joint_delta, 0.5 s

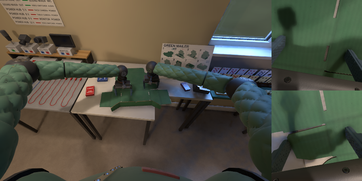R joints 62 33 -84 90 64 -83 56, 790 -132 18, 0 -7 -100, -3 100 -7, 100. L joints 74 33 -104 94 85 -74 63, 712 96 16, -19 0 -98, 0 100 0, 110. Torso joints 760. Base. Head 0 50. Camera 137 -2 754, 64 0 -77, 0 -100 0

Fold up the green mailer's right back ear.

R546418418463419329563495 L498498499498502499497500 T498 B500500499
